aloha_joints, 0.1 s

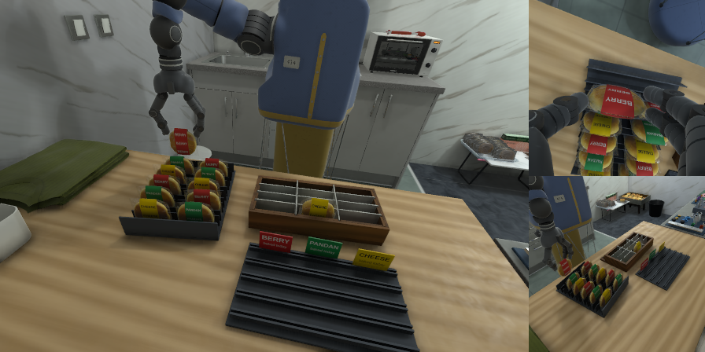R joints 133 52 -128 133 -72 17 51, 563 -301 171, 1 0 -100, -40 91 0, 71, tips 0 -48 176, 15 43 178, -15 49 178. Torso joints 603. Base. Camera 1167 159 503, -79 -23 -57, -31 95 5
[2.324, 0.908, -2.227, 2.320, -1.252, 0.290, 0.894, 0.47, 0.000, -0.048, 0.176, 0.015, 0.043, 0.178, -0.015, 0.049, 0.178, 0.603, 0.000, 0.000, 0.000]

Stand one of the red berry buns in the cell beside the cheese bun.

[2.337, 0.826, -2.182, 2.307, -1.238, 0.353, 0.974, 0.37, 0.000, -0.043, 0.176, 0.015, 0.043, 0.178, -0.015, 0.042, 0.178, 0.603, 0.000, 0.000, 0.000]
